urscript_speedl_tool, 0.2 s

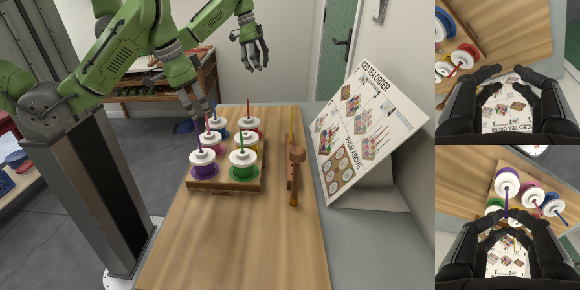R -81 267 573, 25 97 7, -25 0 97, 3, tips 18 -11 147, 18 8 147, -18 6 146, -18 -7 146. L 119 271 908, 20 97 -16, 62 0 78, 20, tips 18 18 146, 18 -18 147, -18 -18 147, -18 17 147. Base. Camera 524, -7 55 83, 99 12 0

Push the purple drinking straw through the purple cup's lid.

speedl(in_tool([0.035, 0.006, 0.128, 0.00, 0.00, 0.00]), a=5) # right
rq_move(255) # right
set_thumb([0.000, 0.000, 0.000]) # right
set_index([0.000, 0.000, 0.000]) # right
set_middle([0.000, 0.000, 0.000]) # right
set_ring([0.000, 0.000, 0.000]) # right
speedl(in_tool([0.000, 0.000, 0.000, 0.00, 0.00, 0.00]), a=5) # left
rq_move(215) # left
set_thumb([0.000, 0.000, 0.000]) # left
set_index([0.000, 0.000, 0.000]) # left
set_middle([0.000, 0.000, 0.000]) # left
set_ring([0.000, 0.000, 0.000]) # left
set_base([0.000, 0.000, 0.00])
